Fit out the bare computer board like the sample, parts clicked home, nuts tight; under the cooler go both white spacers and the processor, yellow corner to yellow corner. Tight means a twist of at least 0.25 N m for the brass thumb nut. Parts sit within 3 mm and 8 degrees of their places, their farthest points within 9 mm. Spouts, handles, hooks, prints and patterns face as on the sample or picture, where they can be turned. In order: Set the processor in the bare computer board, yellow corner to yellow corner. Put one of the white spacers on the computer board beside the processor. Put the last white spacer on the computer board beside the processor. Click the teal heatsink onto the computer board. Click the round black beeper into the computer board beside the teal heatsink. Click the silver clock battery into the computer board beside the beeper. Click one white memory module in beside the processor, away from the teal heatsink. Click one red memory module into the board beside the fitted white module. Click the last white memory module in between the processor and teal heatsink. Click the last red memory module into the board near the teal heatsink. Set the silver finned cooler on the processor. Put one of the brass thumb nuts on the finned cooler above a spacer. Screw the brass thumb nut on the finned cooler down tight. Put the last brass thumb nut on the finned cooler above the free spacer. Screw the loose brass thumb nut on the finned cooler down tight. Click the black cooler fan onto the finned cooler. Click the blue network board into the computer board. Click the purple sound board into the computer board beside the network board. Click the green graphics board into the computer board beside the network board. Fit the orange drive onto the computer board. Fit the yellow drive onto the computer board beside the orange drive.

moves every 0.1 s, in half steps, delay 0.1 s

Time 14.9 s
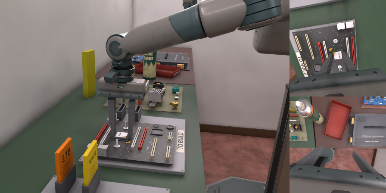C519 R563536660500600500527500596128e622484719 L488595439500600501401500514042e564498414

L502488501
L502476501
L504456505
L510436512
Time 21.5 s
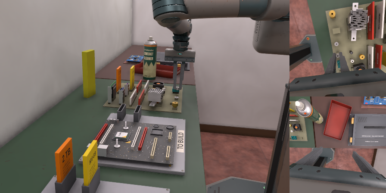C519 R563536660500600500527500596128e622483720 L541587549500600500401500514014e522495469

L459452405
L451474385e560480375
L447492371e570490372
L443496367e578494374
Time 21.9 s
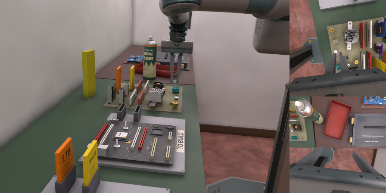C519 R563536660500600500527500596128e622484720 L534580533500600500401501514014e532491448

L444498368e580500388
L443498370e581506400
L443500370499500502500e581504409
L443500370
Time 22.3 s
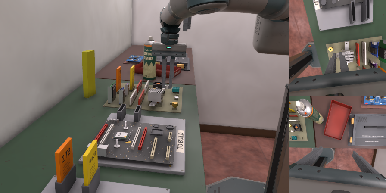C519 R563536660500600500527500596128e622484719 L524579511501600500401501514014e547491429

L444498368
L444500368
L443498370
L443498370
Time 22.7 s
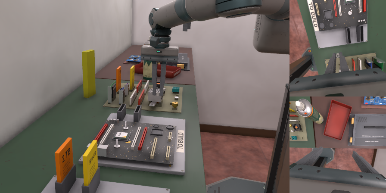C519 R563536660500600500527500596128e622483720 L514580488500600500401500514014e560493417

L443498370
L443498370
L445498371
L443498370
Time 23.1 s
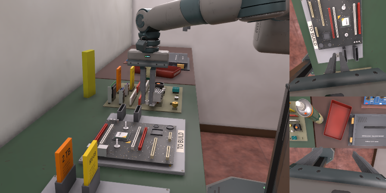C519 R563536660500600500527500596128e622483720 L504580466501600500401501514014e568494412

L443498370
L444498372
Re496502498 L446498373e494496504
L448500379
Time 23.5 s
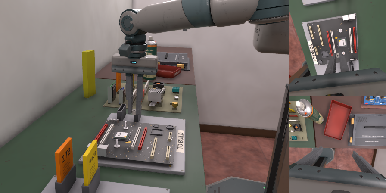C519 R563536660500600500527500596128e622483720 L494580443501600500401501514014e570495410

L456512398
L466526422
L480536451
L490536477
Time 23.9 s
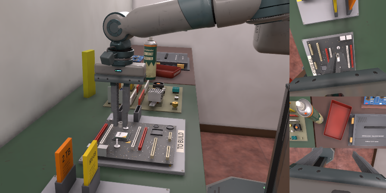C519 R563536660500600500527500596128e622483719 L486583426500600500401500514014e568495412

L499524493
hold
hold
hold
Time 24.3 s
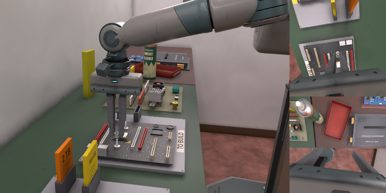C519 R563536660500600500527500596128e622483719 L485587424500600500401500514014e567496412

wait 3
L501496503
L502496505
hold
hold
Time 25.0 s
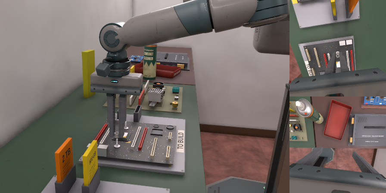C519 R563536660500600500527500596128e622483719 L485587424500600500401500514014e567496413

hold
L502498501
L503502499
L503506499
L503508499
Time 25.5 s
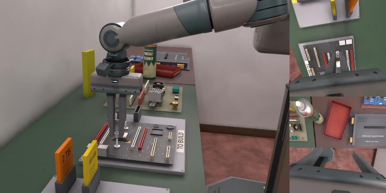C519 R563536660500600500527500596128e622483719 L485587424500600500401500514014e567496413

L502510501
L502510501
L504516502
L504520502
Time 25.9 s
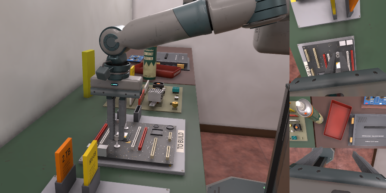C519 R563536660500600500527500596128e622483719 L485590424500600500401500514014e566497413

L504520502
L502516501
L502512501
L502510501
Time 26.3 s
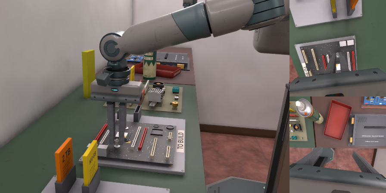C519 R563536660500600500527500596128e622483719 L485593424500600500401500514014e565498413

L504506502
hold
hold
L502502501500500500510
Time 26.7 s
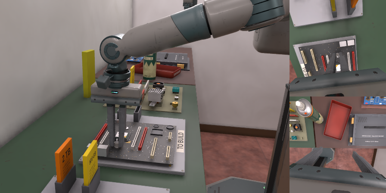C519 R563536660500600500527500596128e622483719 L485594424500600500401500514014e565498414

L502502501500500500506
hold
hold
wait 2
L502488501
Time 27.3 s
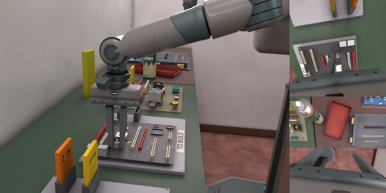C519 R563536660500600500527500596128e622483719 L485595424500600500401500514020e565498414

L502476501
L504456505
L507436513
L513430531
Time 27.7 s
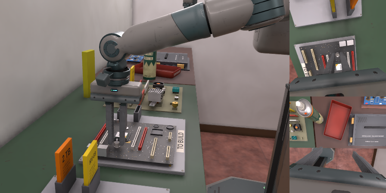C519 R563536660500600500527500596128e622483719 L485592424500600500401500514020e566497413

L520438557
Re496502498 L529458587e501484498
L535478610
L540490628
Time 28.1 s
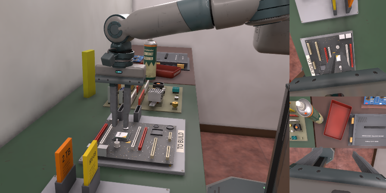C519 R563536660500600500527500596128e622483719 L488582433500600499401500514020e569495411

L543496635
L543498635501500498503
L543498635e461490527
L543498635
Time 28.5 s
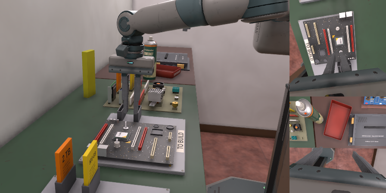C519 R563536660500600500527500596128e622483719 L494581455500600499401500514023e566494413

L543498635
L545498636
L543498635
L543498635e436490555
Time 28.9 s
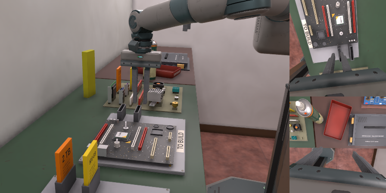C519 R563536660500600500527500596128e622483719 L502581481500600499401500514023e556492421

L543498635e432490562
L543498635502500501503e427490572
L544496633e427492580
L544498633e426496588
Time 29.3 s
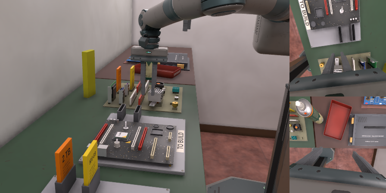C519 R563536660500600500527500596128e622483719 L509581504500600499401500514026e544490432

L544500633e426496595
L541496634
L541498634
L544500633
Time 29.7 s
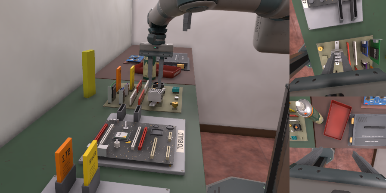C519 R563536660500600500527500596128e622483720 L516581527500600499401500514026e531490450

L544500633e441500623
L541500629503500499503
L539502626
L535514610
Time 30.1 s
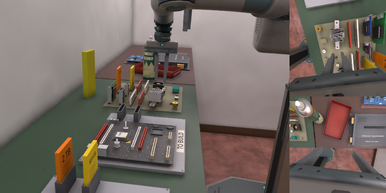C519 R563536660500600500527500596128e622483720 L523581550500600499401500514029e522491471

L528536584
L520548553
L510548528
L506536510
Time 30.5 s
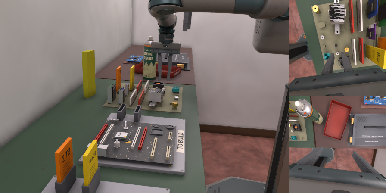C519 R563536660500600500527500596128e622483720 L527586564500600500401500514029e519494483

Le499510511
hold
hold
hold
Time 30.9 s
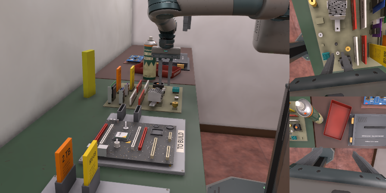C519 R563536660500600500527500596128e622483720 L528591565500600500401500514029e518497485

hold
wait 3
L501500494
hold
hold
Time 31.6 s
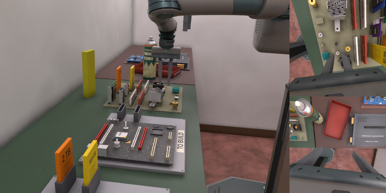C519 R563536660500600500527500596128e622483720 L528591565500600500401500514029e518497484

hold
hold
L501506498
L501514498499500502500
L501522498
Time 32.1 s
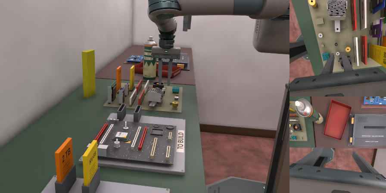C519 R563536660500600500527500596128e622483720 L528592565500600500401500514029e518498484

L501524498
L501524498
L504520497
L504514497
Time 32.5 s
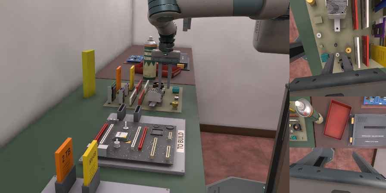C519 R563536660500600500527500596128e622483720 L527595565500600500401500514029e518500485

hold
hold
L501498498500500500471
hold
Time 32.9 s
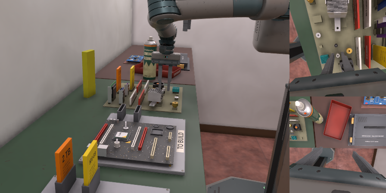C519 R563536660500600500527500596128e622483720 L528597565500600500401500514028e518501485

hold
hold
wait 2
L501486498
L502472496
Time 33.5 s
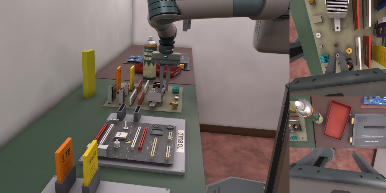C519 R563536660500600500527500596128e622483720 L528597565500600500401500514014e518501485

L499446493
L498428486
Re496502498 L491420466e508446459
L483426442e515448440
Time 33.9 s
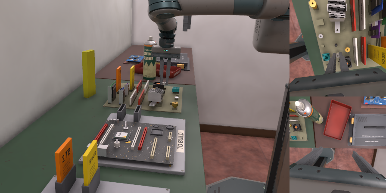C519 R563536660500600500527500596128e622483720 L527588563499600500401499514014e519497483

L472448411
L465470390
L460488376
L459496371
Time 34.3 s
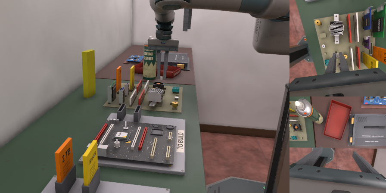C519 R563536660500600500527500596128e622483720 L521580546500600500401500514014e524490464

L459498371e554496386
L459498371
L459498371
L459500371
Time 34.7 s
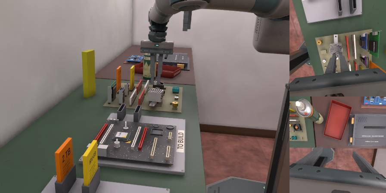C519 R563536660500600500527500596128e622483720 L514579524500600500401500514014e535490444

L459500371
L458498372
L458498372e563502431
L458498372e557504442
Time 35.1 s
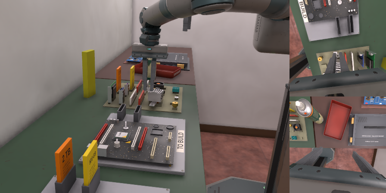C519 R563536660500600500527500596128e622483720 L506580502500600500401500514014e546491429

L458498372e553504449
L458496372e551506454
L459498371e548504459
L459500373
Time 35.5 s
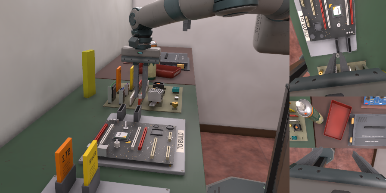C519 R563536660500600500527500596128e622483719 L498580479500600500401500514014e556492420

L460498376
L463502384
L470516406
L479530428
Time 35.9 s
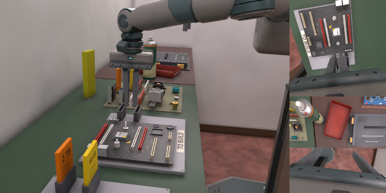C519 R563536660500600500527500596128e622483719 L492580461500600500401500514014e562493416

L486538457
L493534478
L499522493
hold
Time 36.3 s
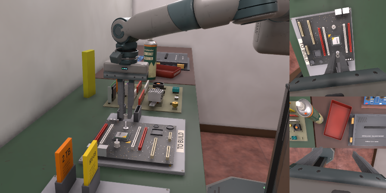C519 R563536660500600500527500596128e622483719 L489586454500600500401500514014e562495415

L504502500500500500500
L504498502
hold
hold
hold
